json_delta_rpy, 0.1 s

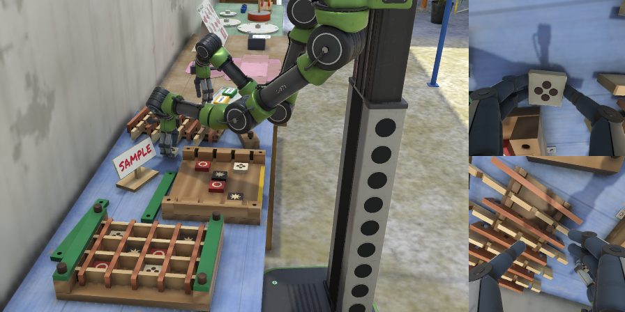R 438 -391 169, 0 0 -100, -38 93 0, 61, tips 0 -40 146, 12 38 147, -12 38 147. L 559 -207 34, 0 0 -100, -32 -95 0, 43, tips 0 29 144, 12 -30 146, -12 -31 146. Base. Camera 410 1507 914, -5 -88 -47, -100 5 1

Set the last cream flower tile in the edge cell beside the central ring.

{"left": {"position": {"x": -1.9, "y": 4.3, "z": 22.4}, "rotation": {"roll": 0.0, "pitch": 0.0, "yaw": 0.2}, "grip": 0.22, "index": {"index_x": 0.0, "index_y": 1.3, "index_z": -0.4}, "middle": {"middle_x": 0.0, "middle_y": 1.3, "middle_z": -0.4}}}
